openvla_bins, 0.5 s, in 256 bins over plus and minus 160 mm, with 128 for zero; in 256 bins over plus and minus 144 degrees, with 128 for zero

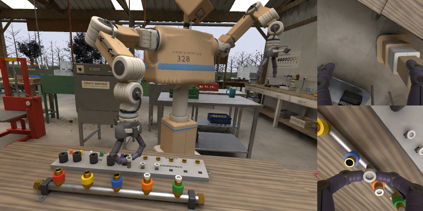R -99 189 539, -3 97 23, 76 -13 64, 16, tips 0 -17 129, 0 15 130. L 601 -170 888, -4 97 23, -90 7 -44, 126, tips 0 75 146, 0 -74 147. Base. Camera 1275, 4 -97 -23

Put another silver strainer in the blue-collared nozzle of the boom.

105 132 113 128 128 128 2 128 128 128 128 128 128 128 128 128 128 128 128 255 128 128 128 128 128 128 128 128 128
